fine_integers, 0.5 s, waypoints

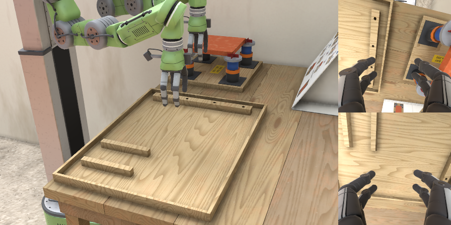R 538 -403 981, 0 0 -100, 0 100 0, 84, tips 18 -50 147, 18 50 146, -18 51 146, -18 -51 147. L 538 -21 982, 0 0 -100, 0 100 0, 86, tips 19 51 147, 18 -51 147, -18 -50 147, -18 50 147. Base. Camera 831 -1519 1515, -24 86 -46, 97 25 -5
53810,-40288,98142,-7,-31410,-44,8446,1839,-5032,14681,1842,5013,14639,-1842,5055,14633,-1842,-5063,14652,53819,-2146,98194,77,31407,45,8597,1865,5118,14689,1842,-5079,14712,-1842,-4980,14690,-1842,4987,14694,0,0,0

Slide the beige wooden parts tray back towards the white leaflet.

54037,-40047,98037,-29,-31384,-53,8497,1839,-5096,14673,1842,5046,14638,-1842,4996,14671,-1842,-5027,14654,54008,-1924,98101,50,31432,-2,8646,1948,5109,14693,1842,-5059,14702,-1842,-5010,14689,-1842,5018,14693,-2340,-1000,-294
